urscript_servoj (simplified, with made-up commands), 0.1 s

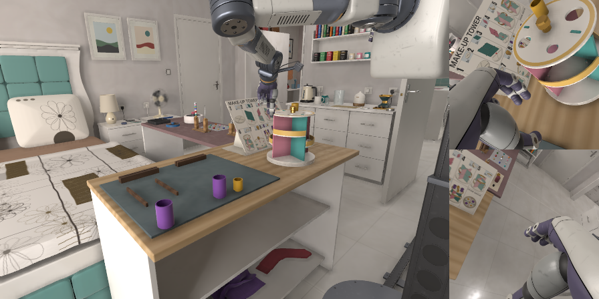R joints 106 96 -65 129 -86 92 -146, 370 -390 542, 0 0 -100, 100 0 0, 96, tips 15 -12 123, 21 106 124, 4 106 125, -13 107 122, -28 104 102. L joints 86 70 -109 128 55 -39 33, 443 203 250, 1 -2 -100, -78 63 -2, 48, tips 15 -16 124, 24 -78 125, 6 -78 125, -10 -40 66, -21 -39 59. Torso joints 856. Base. Camera -324 876 403, 82 -49 -29, -51 -86 -3
right: servoj([1.8448, 1.6737, -1.1269, 2.2488, -1.4940, 1.6045, -2.5565])
right: rq_move(0)
right: set_thumb([0.015, -0.012, 0.123])
right: set_index([0.021, 0.106, 0.124])
right: set_middle([0.004, 0.106, 0.125])
right: set_ring([-0.013, 0.107, 0.122])
right: set_little([-0.028, 0.104, 0.102])
left: servoj([1.5087, 1.2256, -1.9074, 2.2319, 0.9523, -0.6763, 0.5808])
left: rq_move(129)
left: set_thumb([0.015, -0.016, 0.124])
left: set_index([0.024, -0.078, 0.125])
left: set_middle([0.006, -0.078, 0.125])
left: set_ring([-0.010, -0.040, 0.066])
left: set_little([-0.021, -0.039, 0.059])
set_torso([0.856])
set_base([0.000, 0.000, 0.0000])

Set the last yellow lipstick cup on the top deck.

right: servoj([1.8436, 1.6758, -1.1284, 2.2499, -1.4956, 1.6021, -2.5578])
left: servoj([1.5115, 1.4081, -1.9836, 2.2127, 1.1222, -0.5555, 0.2411])
left: rq_move(128)
left: set_ring([-0.010, -0.040, 0.065])
left: set_little([-0.021, -0.040, 0.059])
set_torso([0.857])
set_base([0.000, 0.000, 0.0003])
